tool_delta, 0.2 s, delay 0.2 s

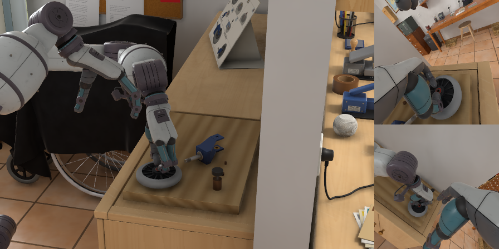R -198 656 1410, 0 100 0, 100 0 -10, 119, tips 21 -14 152, 30 130 154, 6 130 155. L -67 853 1450, 2 100 -4, -41 5 91, 7, tips 25 -38 133, 27 -76 135, 9 -54 93. Camera 916, 0 45 90, 100 0 0

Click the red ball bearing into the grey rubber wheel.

R500500500 L501500502500500500493t499496500i500507500m500500500
